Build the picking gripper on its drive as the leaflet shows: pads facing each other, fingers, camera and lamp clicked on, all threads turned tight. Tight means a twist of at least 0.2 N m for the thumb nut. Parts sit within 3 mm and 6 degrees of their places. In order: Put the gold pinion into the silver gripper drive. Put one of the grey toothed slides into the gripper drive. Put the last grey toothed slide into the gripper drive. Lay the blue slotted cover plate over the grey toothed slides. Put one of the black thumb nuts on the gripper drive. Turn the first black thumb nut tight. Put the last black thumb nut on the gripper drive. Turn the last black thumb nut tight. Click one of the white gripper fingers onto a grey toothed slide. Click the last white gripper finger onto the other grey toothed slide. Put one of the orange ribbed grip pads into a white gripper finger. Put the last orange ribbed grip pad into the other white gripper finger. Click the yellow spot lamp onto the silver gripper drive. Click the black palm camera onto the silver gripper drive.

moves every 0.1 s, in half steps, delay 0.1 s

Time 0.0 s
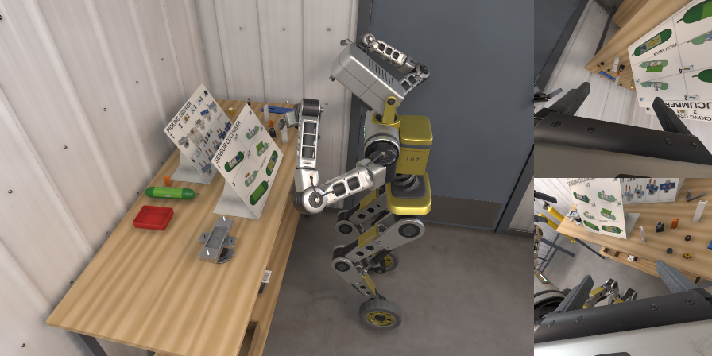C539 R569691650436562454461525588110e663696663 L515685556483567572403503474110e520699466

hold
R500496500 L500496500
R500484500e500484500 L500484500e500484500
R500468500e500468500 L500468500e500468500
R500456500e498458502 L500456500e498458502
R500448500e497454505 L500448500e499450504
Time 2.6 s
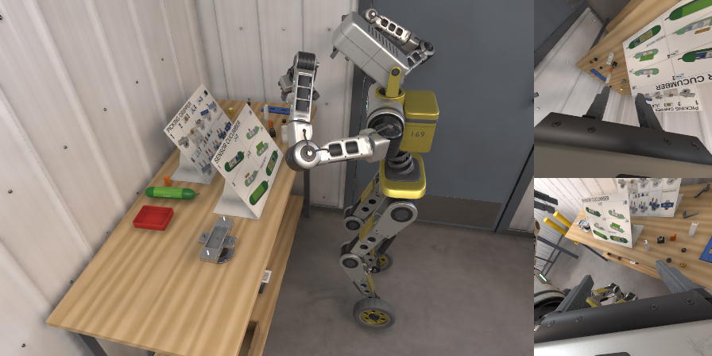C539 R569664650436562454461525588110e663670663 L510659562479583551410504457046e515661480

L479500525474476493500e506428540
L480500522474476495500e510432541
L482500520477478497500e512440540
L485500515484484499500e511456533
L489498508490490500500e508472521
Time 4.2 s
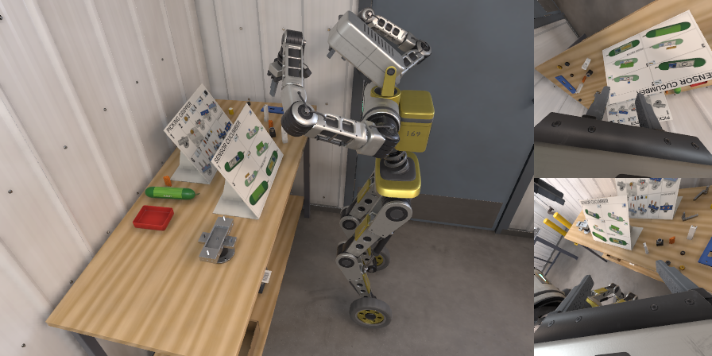C539 R560664652436562454461525588110e651669666 L495659570474594524422494438046e506643495

B547500499
B536500500
B521500500
B506500498
B498500491
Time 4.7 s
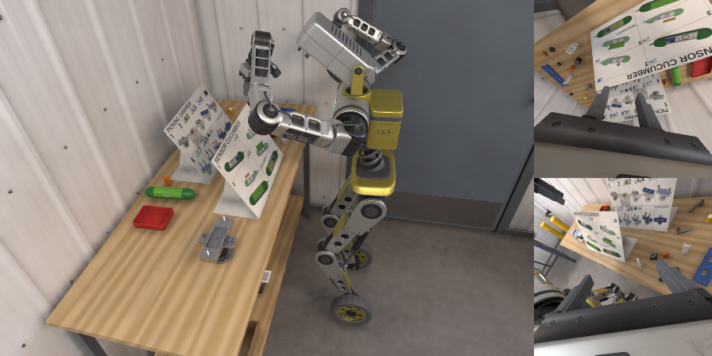C539 R540665657437562454461526588110e635669670 L475659575475594524422495438046e489643499

B497500480
L500500502 B499500469
B501500459
L501500502 B501500450
R502500501 L501500502 B500500442
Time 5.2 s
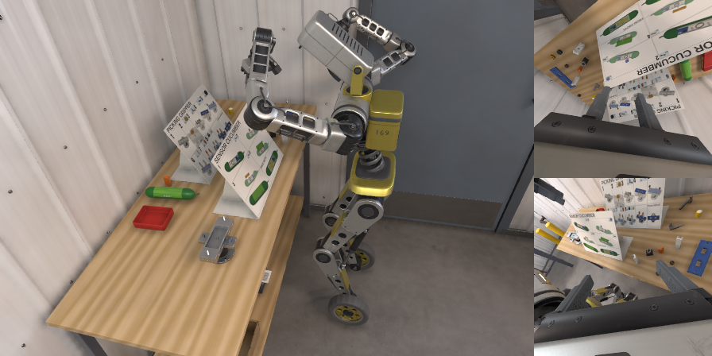C539 R550664660432562460469525592110e645669664 L478659584477594526417495445046e485643507

B500500435
B501500430
B501500426
R500500500 L501500502 B500500424
B500500423
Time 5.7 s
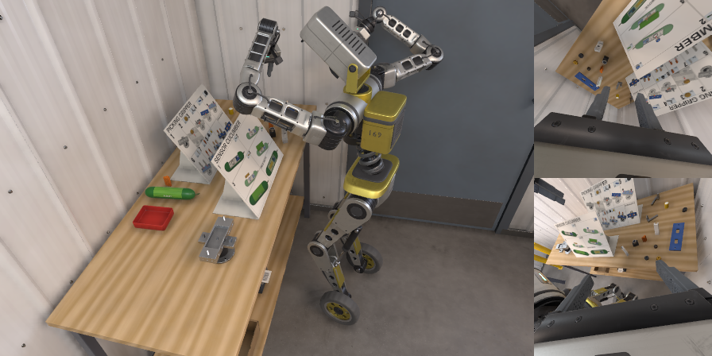C539 R576664665424562478493525596110e669669645 L487659610484594531405495468046e474643534

B500500424
B500500427
B500500432
B500500437
L499500499 B500500444
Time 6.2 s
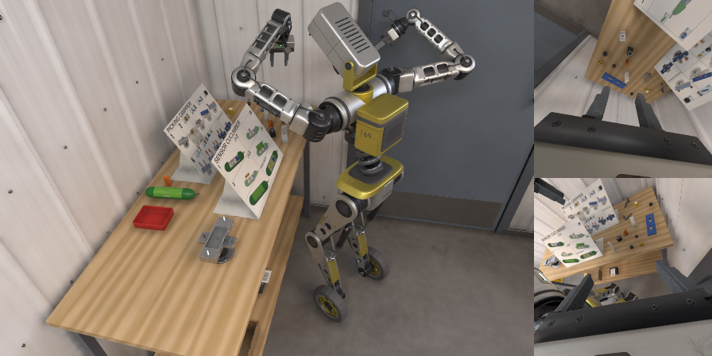C539 R606664662421562501521525594110e689670616 L505659635494594534400495496046e471643566

B500500452
B500500462
R498500499 B500500472
R497500501 L498500499 B500500482
hold
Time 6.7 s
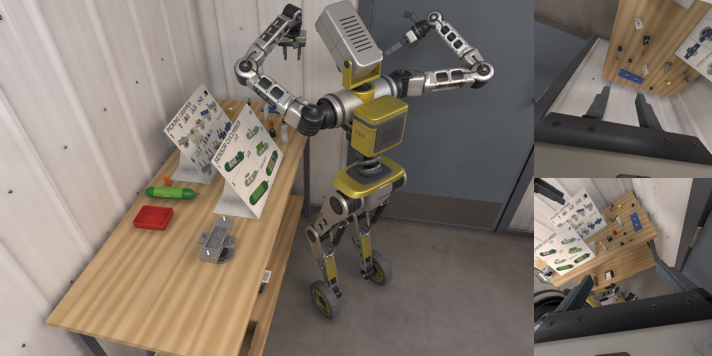C539 R623664656423562514537525589110e697670597 L519659647499594535401495513046e473643584

L498500499
hold
hold
hold
L503510511500496500500e503494499
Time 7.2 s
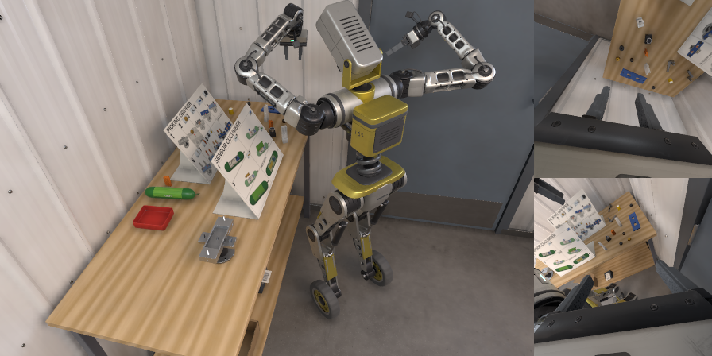C539 R624664656423562515538525589110e697669596 L520659647500594535401495514046e473643585

L504522524500494500500e508490502
L509542543498488499500e513502517
L512560557499482497500e520514533
L512574564499480497500
L513582562499478497500
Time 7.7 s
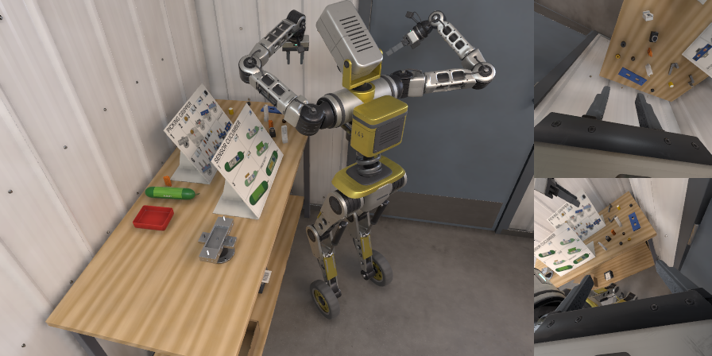C539 R624664656423562515538525589110e697670596 L522672659497594533400496501046e477645591

L514586558501478498500
L513590552501478498500
L510592546501478498500
L508596540501478498500e517552534
L507598535501478498500
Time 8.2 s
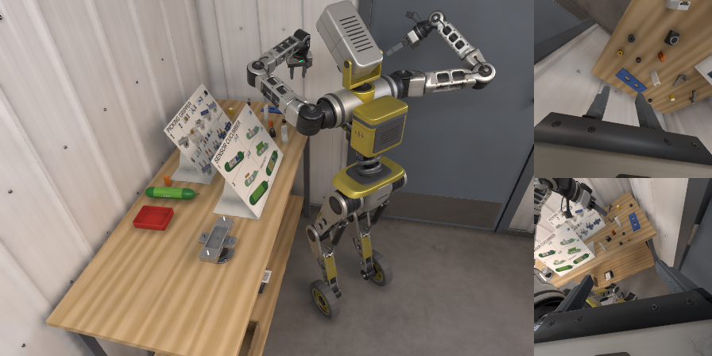C539 R624664656423562515538525589110e697669596 L525695672492594532402498482046e482653600

L505600531501478498500
L504600524501478498500
L505602519503478499500
L502604515503478499500
L501604510503478499500
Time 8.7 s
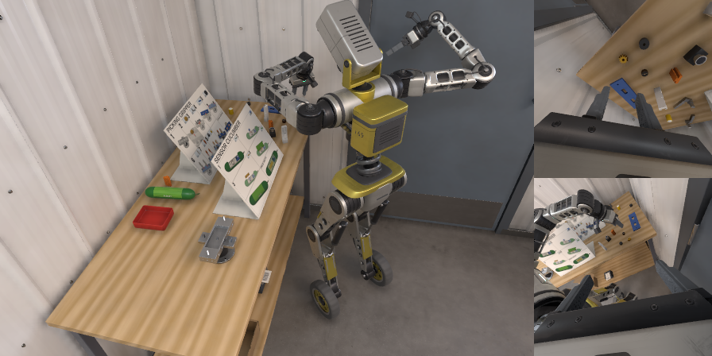C539 R624664656423562515538525589110e697669596 L526723680486594530408499461046e487667607

L501600506503480499500
L500590504500482500500
L499564502500488500500
L500538500503494499500
L500518500
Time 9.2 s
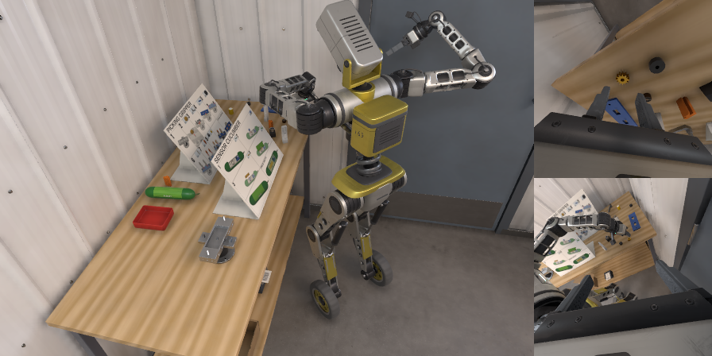C539 R624664656423562515538525589110e697669596 L526747681482594529415500447046e492681610

L500508500500500500500
hold
hold
hold
L502506501500502500500
L503514502500506500500
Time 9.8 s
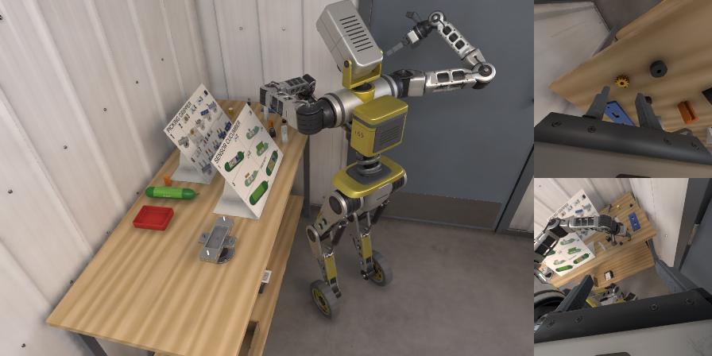C539 R624664656423562515538525589110e697669596 L526749681482594529415500447046e492682610

L503528502500506500500
L502534504500504500500
L502532501
L500522500500502500500
L500510500
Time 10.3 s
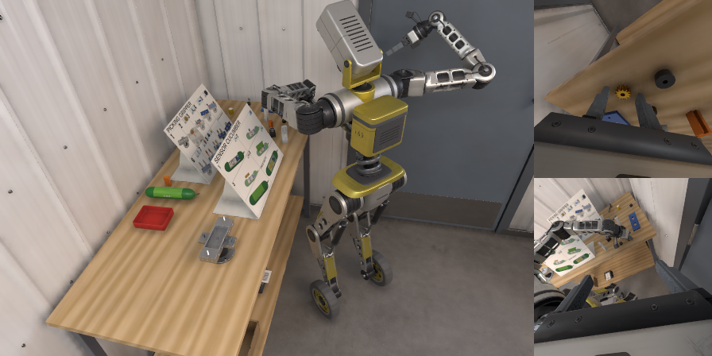C539 R624664656423562515538525589110e697669596 L527756682483594530413500451046e494686610

hold
hold
L500500500500500500460
L500500500500500500460
L500500500500500500469
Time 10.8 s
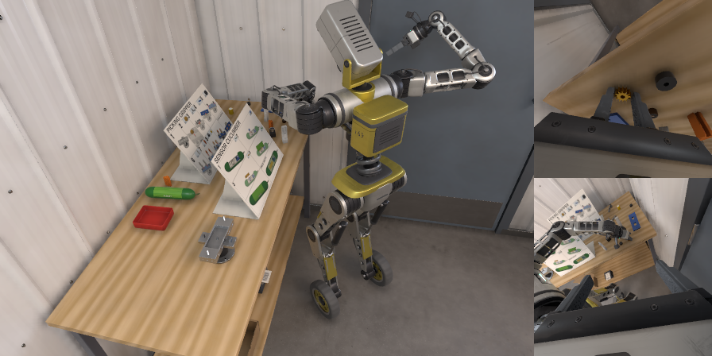C539 R624664656423562515538525589110e697669596 L527756682483594530413500451026e494687610

hold
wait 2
L500484500
L497466498
L483440494501502498500
L470420488
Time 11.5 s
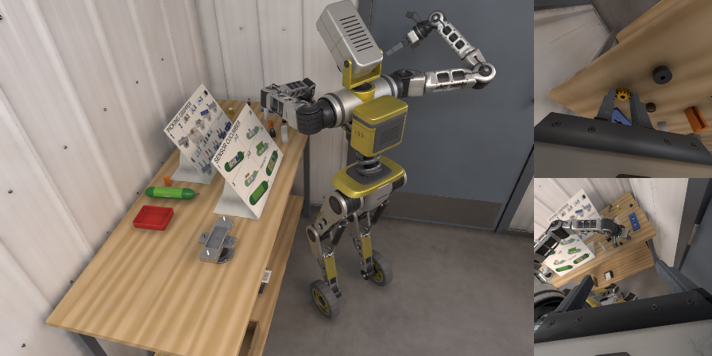C539 R624664656423562515538526589110e697669596 L525749681484594530413501451026e491683609

L453412481500504496500
L444414477502506492500
L436418475504504493500
L431420474503504495500
L430424473501504498500
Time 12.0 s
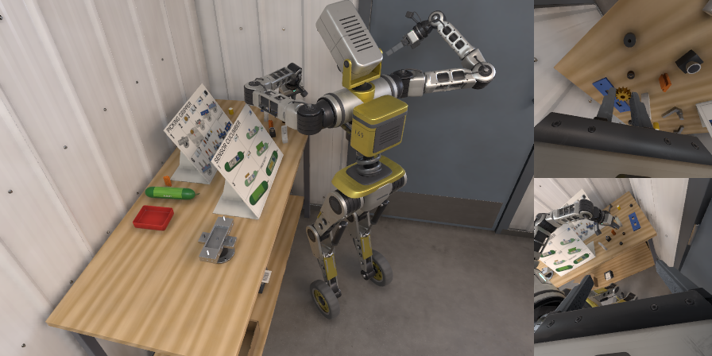C539 R623664656423562515538526589110e697669596 L512728675489594533411506455026e477673600

L425428473500504500500
L419434471499504502500
L412440472499502506500e468470450
L407448471498502508500e474468454
L405454472496502507500e475478452
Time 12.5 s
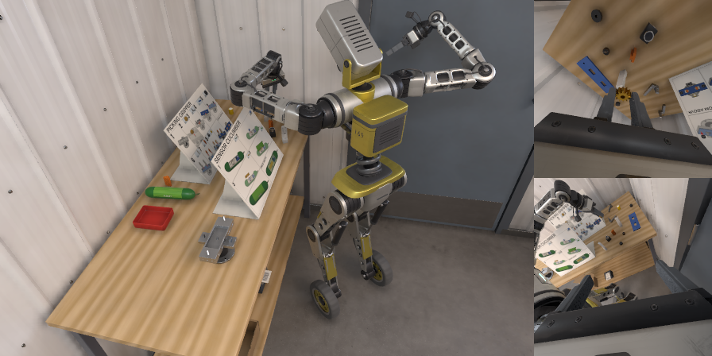C539 R624664656423562515538525589110e697669596 L486708667488593534409503458026e464663583

L402458473497502505500
L401464474497502505500
L399470473498502503500
L398474475499502502500
L400478476498504499500
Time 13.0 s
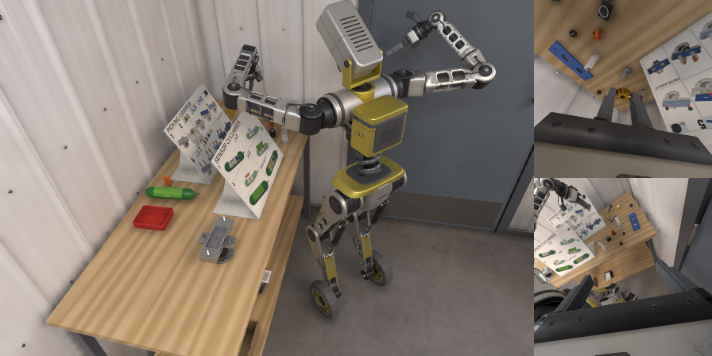C539 R624664656423562515538525589110e697669596 L461699660486594532408500460026e460661574

L408484479
L432490484500502500500
L457494490
L480496497
L496500500
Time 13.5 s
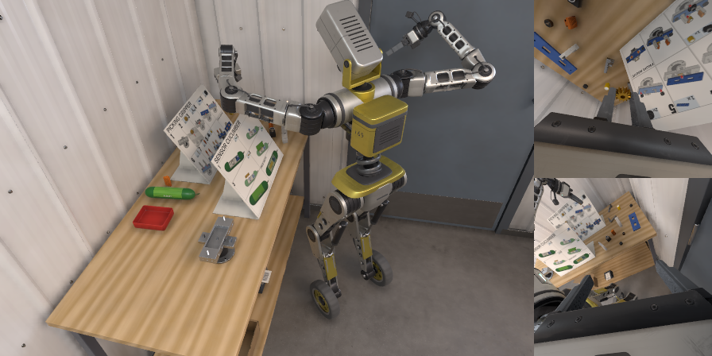C539 R624664656423562515538525589110e697669596 L442695656487594531407500462026e458661569

hold
L500500500
hold
B500500505
B500500512
B500500520
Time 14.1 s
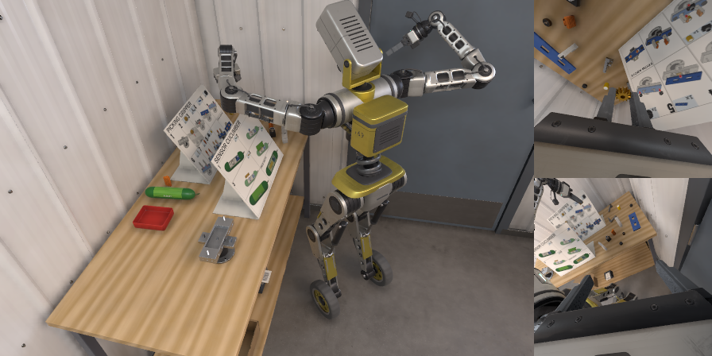C539 R623664656423562515537525589110e697669596 L442695655487594531408500462026e458661568

L498500499 B500500529
B500500537
R497500500 L500500497 B500500544
B500500551
B500500557
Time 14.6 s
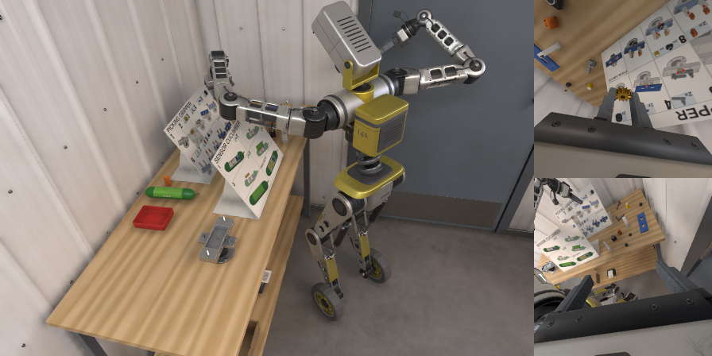C539 R609664661422562503524526594110e690669615 L430695634483594529414500449026e458661548

L498500499 B500500563
B500500568
B500500572
B500500575
B500500578
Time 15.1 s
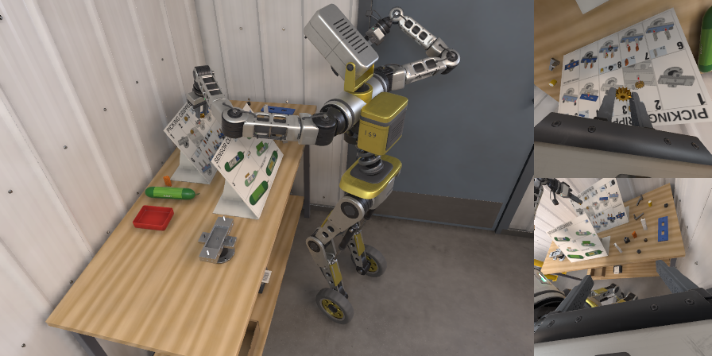C539 R582664665423562483499526597110e672669642 L416695593476594524430500429026e466662516

B500500580
B500500580
B500500580
R500500500 B500500579
B500500577
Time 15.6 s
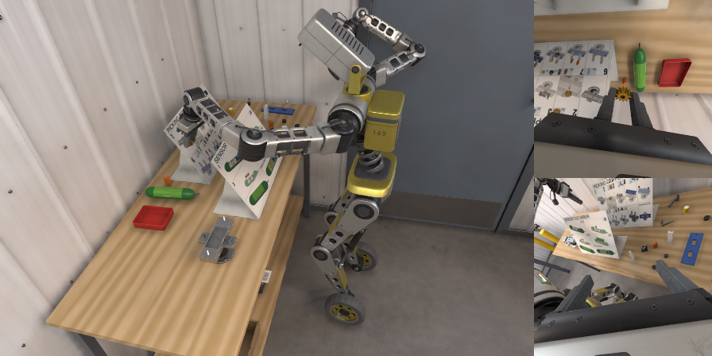C539 R551664660432562460470526592110e643669666 L415695541470594515455500411026e486662482

B500500575
B500500571
B500500566
B500500561
B500500555
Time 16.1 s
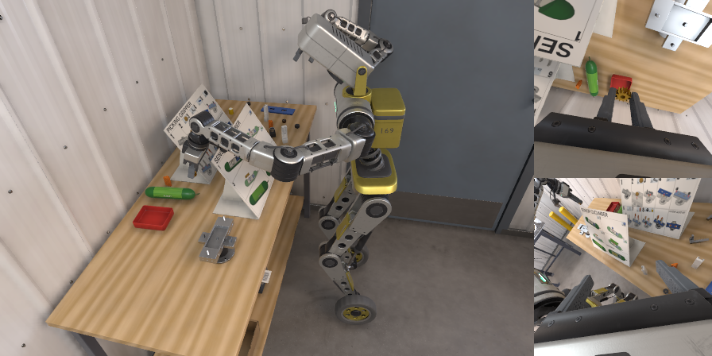C539 R525664648445562444446526580110e613669678 L427696496466594507481500402026e510662460

B500500548
L500500502 B500500541
R502500502 B500500534
B500500526
B500500518
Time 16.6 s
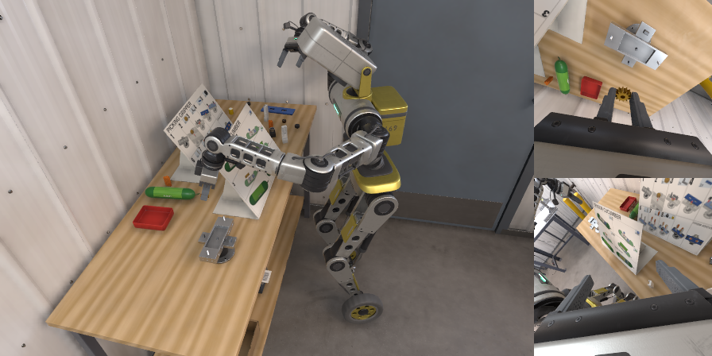C539 R511664638455562435434525570110e595669682 L439696472466594501498500400026e526662450

L497500504 B500500509
hold
hold
hold
hold
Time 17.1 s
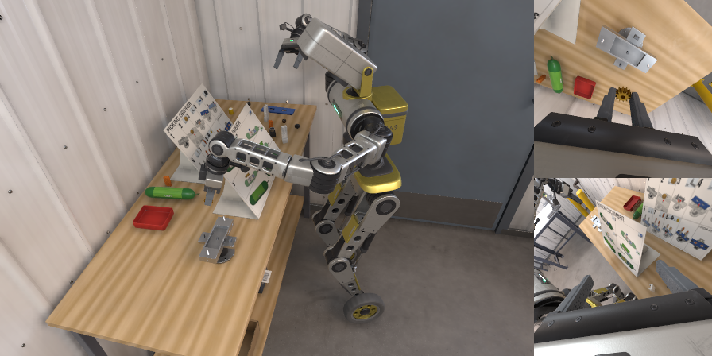C539 R510664636457562434432525569110e594669682 L441696469466594500500500400026e527662450

L500512500
L500530502
L500556502
L498578500
L498592500
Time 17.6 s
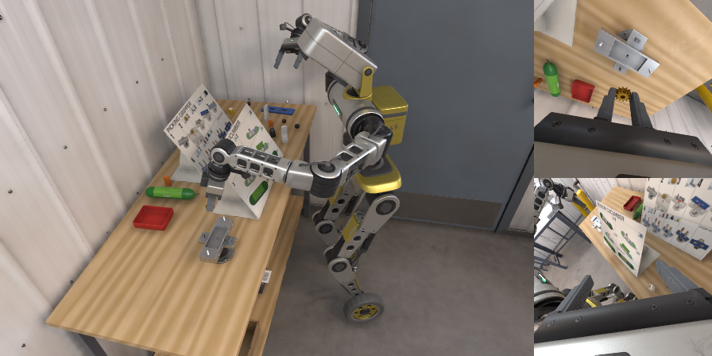C539 R510664636457562434432525569110e594669682 L441707469466594500500500400026e528666448

L500598500
L500594500
L502584500500502500500
L502562500
L500536500
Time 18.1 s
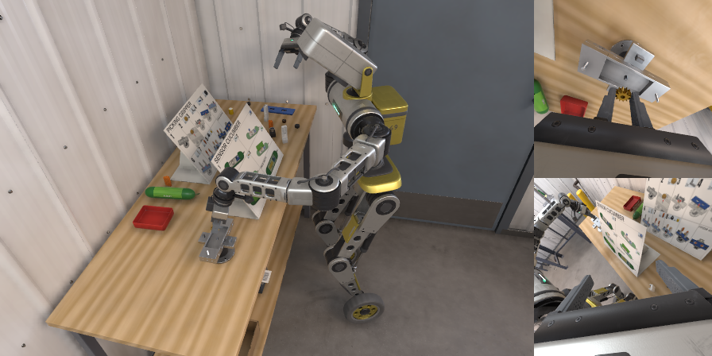C539 R510664636457562434432525569110e594669682 L441731469466594500499500400026e528676448

L500516500
L500506500
hold
hold
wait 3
L500504498
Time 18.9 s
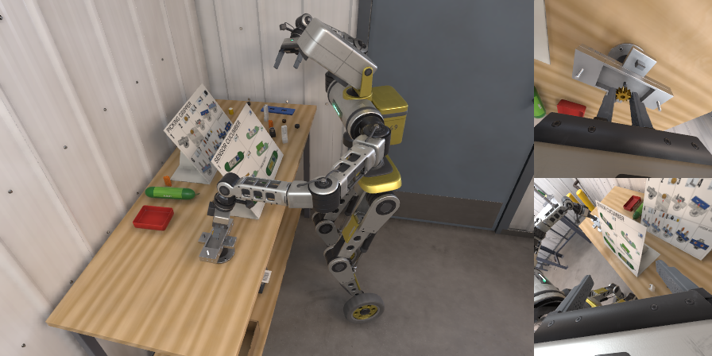C539 R510664636457562434432525569110e594669682 L441733469466594500499500400026e528677448

L501510496500498500500
L501512496
L500512498
L500512500
L500512500
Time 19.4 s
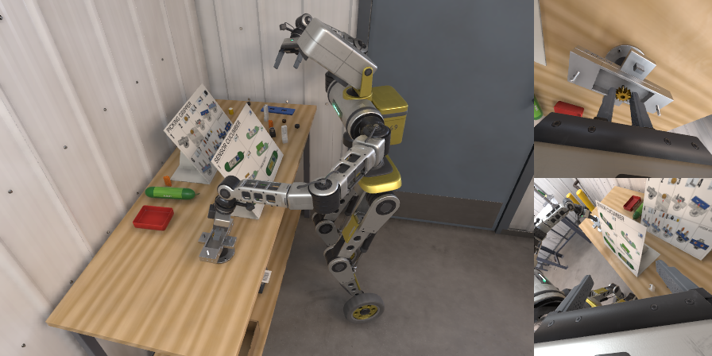C539 R510664636457562434432525569110e594669682 L441736468466594500500500400026e528678448

L500508500
hold
hold
hold
L500504500
L500508500
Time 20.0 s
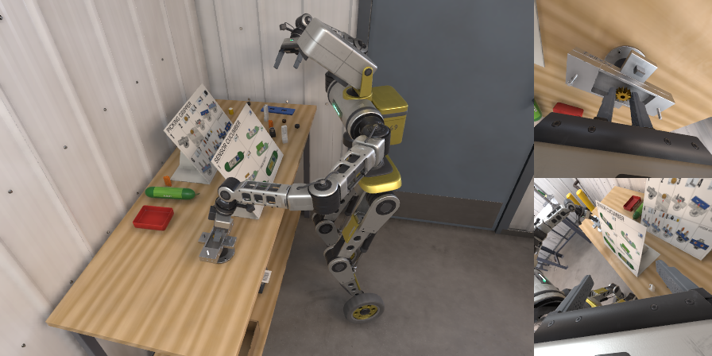C539 R510664636457562434432525569110e594669682 L441737468466594500500500400026e528679448

L500510500
L500508500
L500506500
hold
hold
L500504500500500500513
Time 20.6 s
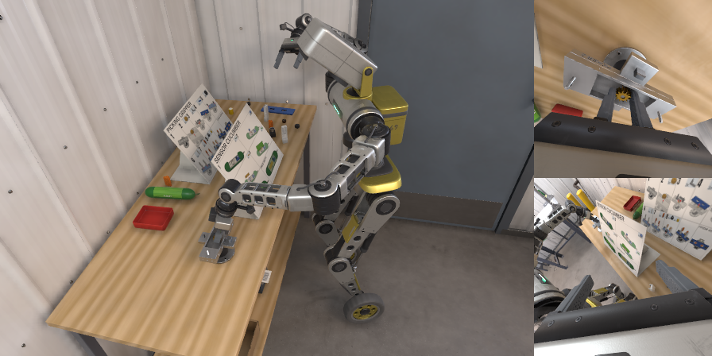C539 R510664636457562434432525569110e594669682 L441739468466594500500500400026e528680448

hold
hold
hold
hold
hold
R491510507502502498460 L500484500
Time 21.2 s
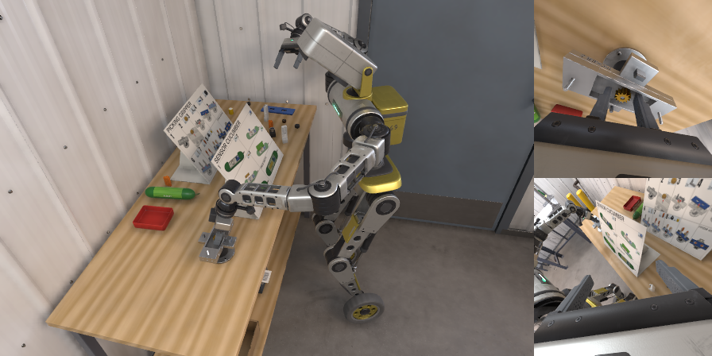C539 R510664636457562434432525569110e594669682 L441740468466594500500500400039e528680448

R480522513507504495460 L504464499
R466538525513506492460 L518438499498500500500
R454550533522508489460 L535418496494498499500
R453552537529510486460 L547410496494498499500e532456477
R456550535531510487488 L558410495494498497500
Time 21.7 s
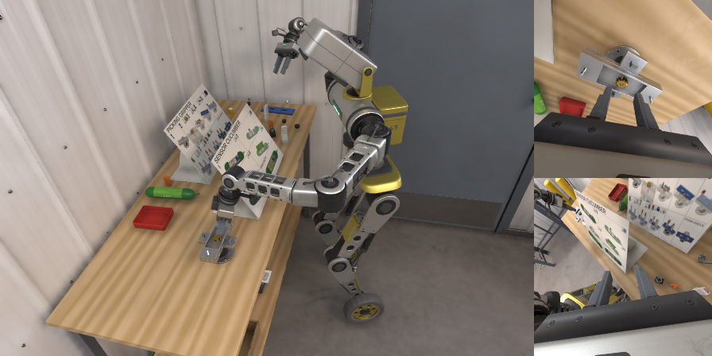C539 R500675643459575448438520576029e587664684 L448722468466594497501497400039e534672443

R456548535532510487500 L566412492494498497500
R456548535532512489500 L568414493494500497500
R456550535532514489500 L570416495495500495500
R453552539532514491500 L570416495495498495500
R445558542530512493500 L572416493
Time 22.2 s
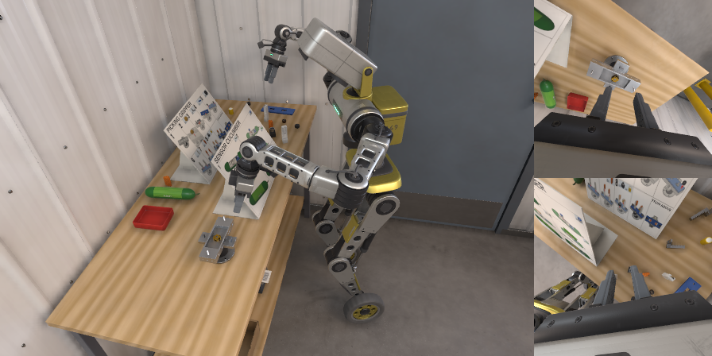C539 R487689653465591477449501586027e573660687 L467698466468594491502491400039e545664437

R438564545526514492500 L572418493497500495500
R436568544517514495500 L570420495495500495500
R434568542506512499500 L565426496
R435568540498510502500 L549446496496498497500e521480497
R435568538491508503500 L531466497
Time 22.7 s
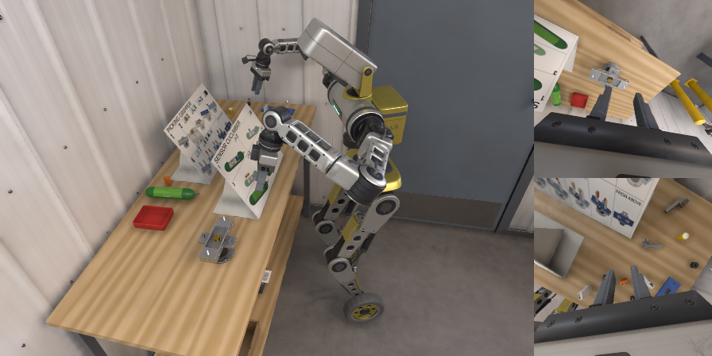C539 R472706664467594492458493590027e559664688 L483678465469594488502488401039e553660435

R435570536488508502500 L514484500
R435570536488508502500
R437570536490510500500 L500500500
R439572537494510499500
R446574534500510498500
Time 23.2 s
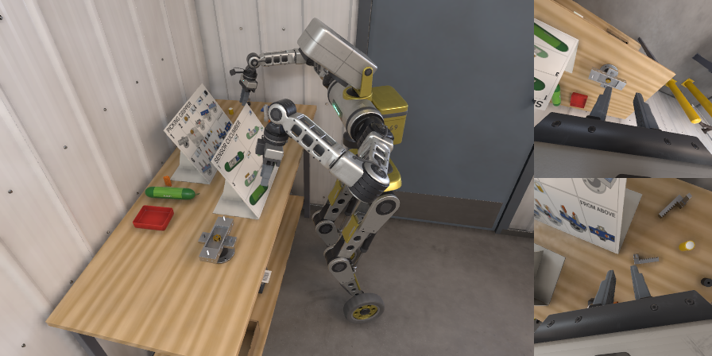C539 R453728675466593486466502594027e543677687 L486675464470595487503487401039e554658435

R457570527504510499500
R475554516504506499500
R491534507504502499500
R498516502
R500506500
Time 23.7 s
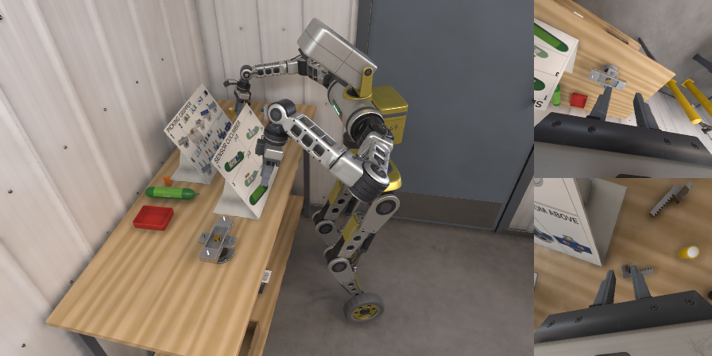C539 R446740679468594490470500596027e536684684 L486675464470595487503487401039e554658435

hold
hold
hold
R498510498500502502500
R498524498500504502500
R498536498
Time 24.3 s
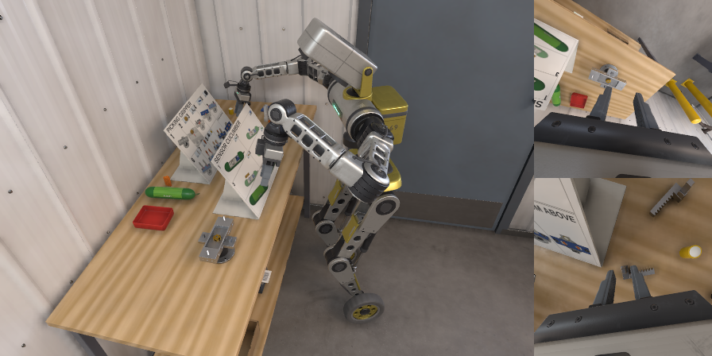C539 R446743679467594490472500596027e537685684 L486675464470595487503487401039e554658435

R498544500
R500538500
R500526500
R500514500
hold
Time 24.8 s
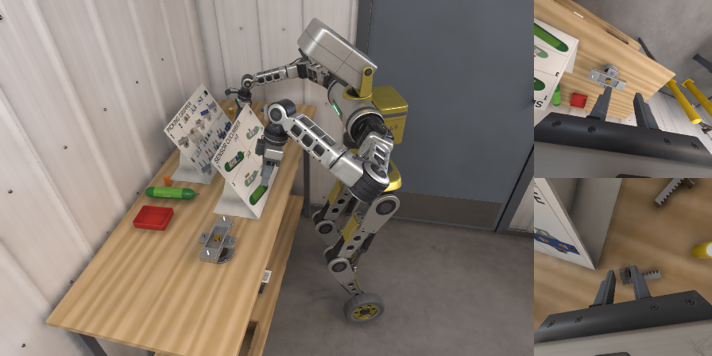C539 R446752679467594490472500596027e536688683 L486675464470595487503487401039e554658435

hold
hold
R500498500500500500473
hold
hold
hold
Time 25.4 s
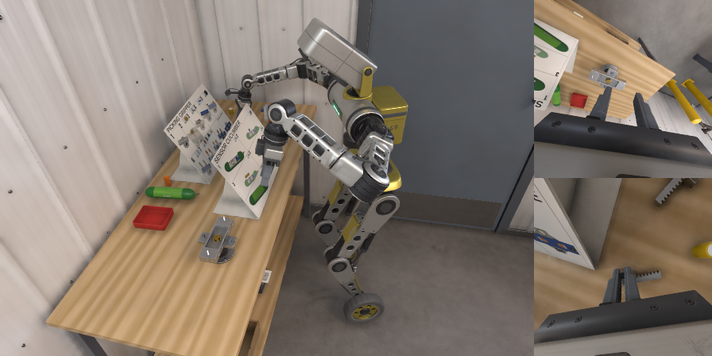C539 R446752679467594490472500596007e536688683 L486675464470595487503487401039e554658435

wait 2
R500486500
R500468500500502500500
R500438500500510498500
R500416500502518498500
R498402502502524498500
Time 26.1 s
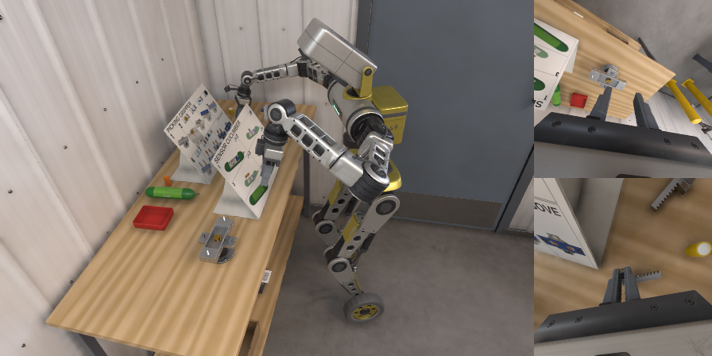C539 R446744679467594492475500597007e536685684 L486675465470595487503487401039e554658435

R498398500500526498500
R496398497500526498500
R497398495502524500500
R495398493502524500500e469488489
R493396493502526500500e462482486
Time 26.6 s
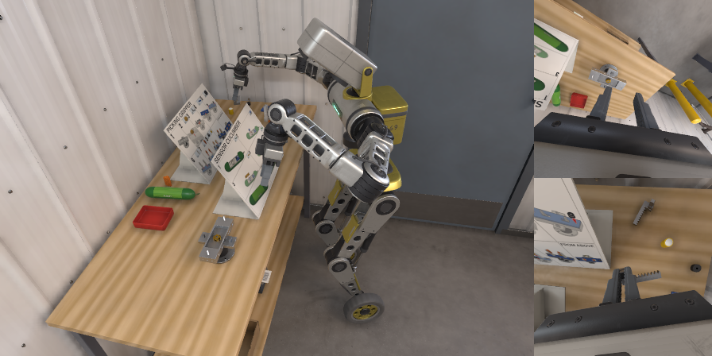C539 R445713679467594502501498600007e532681683 L486675464470595487503487401039e554658435

R490398488502526500500e453484478
R489400482504524501500
R484408475502524502500
R480420470502522502500
R482444473502516500500
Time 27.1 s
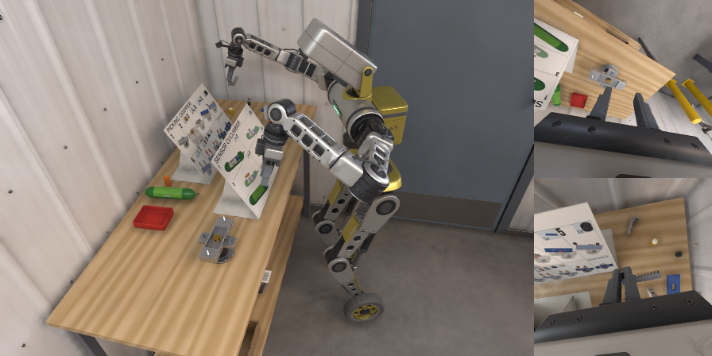C539 R442686674467594511525498597007e517675675 L486675465470595487503487401039e554658435

R485470479502510500500
R492488489
hold
hold
hold
B500500504
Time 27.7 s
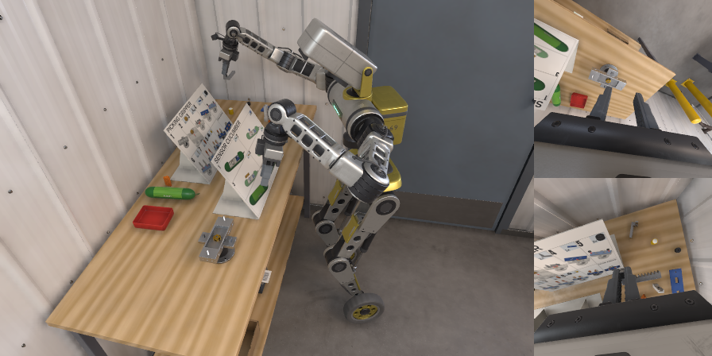C539 R440680670468594514532496595007e514673672 L486675465470595487503487401039e554658435

B500500512
B500500521
R500498498 L500500498 B500500529
B500500537
R500498498 L502500498 B500500544
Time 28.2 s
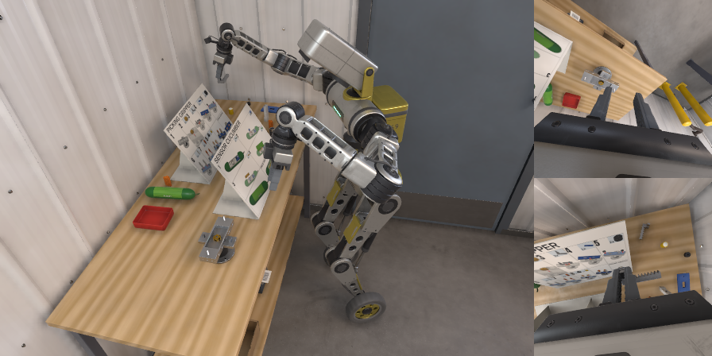C539 R430680657467594511523497597007e504673665 L495675456472595484512487402039e566658433

B500500551
R499498498 B500500557
B500500563
L501500498 B500500568
B500500572
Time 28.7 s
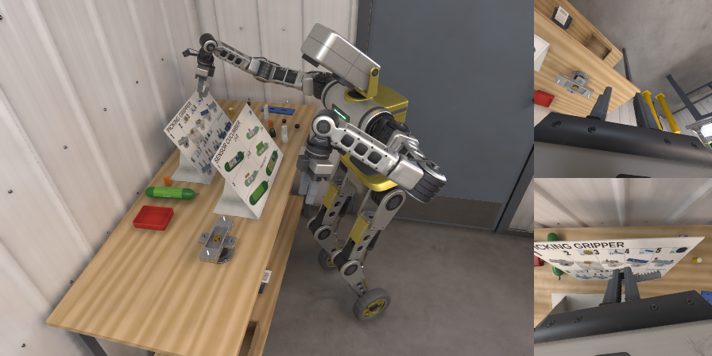C539 R414680624466594504503497600007e487673650 L518675441475595479531487406039e588658433

R501500498 B500500575
B500500578
B500500580
B500500580
B500500580
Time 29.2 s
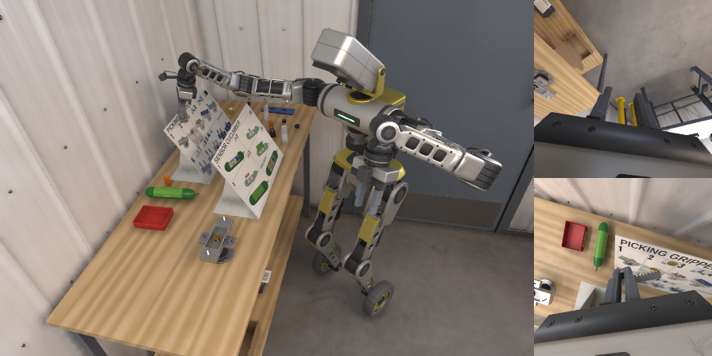C539 R403680566466594493470496595007e462673611 L561675427483595472560487421039e633658443

B500500579
B500500577
B500500574
B500500570
B500500566
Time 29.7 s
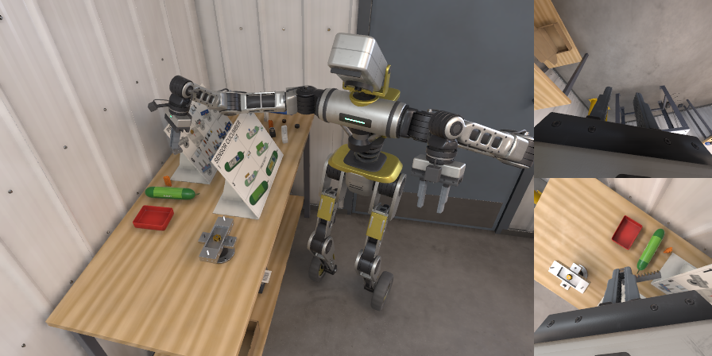C539 R409680514470594483444496583007e452673574 L601675427492595469580487442039e665658463

B500500561
R501498502 B500500555
R499498503 B500500548
R499498503498500501500 L498500501 B500500540
B500500533
